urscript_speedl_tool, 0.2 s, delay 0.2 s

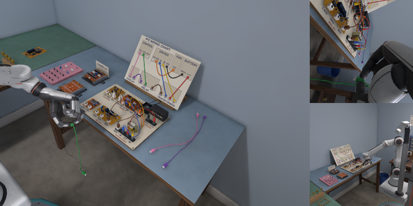R -284 759 652, 36 70 -62, 87 -2 49, 0, tips 25 52 154, 26 82 156, 9 64 89, -14 61 79, -31 60 72. Base. Camera 1719, 7 66 74, 99 -11 0

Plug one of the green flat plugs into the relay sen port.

speedl(in_tool([0.049, 0.142, -0.059, -0.24, -0.34, -0.15]), a=5)
rq_move(255)
set_thumb([0.000, 0.000, 0.000])
set_index([0.000, 0.000, 0.000])
set_middle([0.000, 0.000, 0.000])
set_ring([0.000, 0.000, 0.000])
set_little([0.000, 0.000, 0.000])
set_base([0.000, 0.000, 0.00])
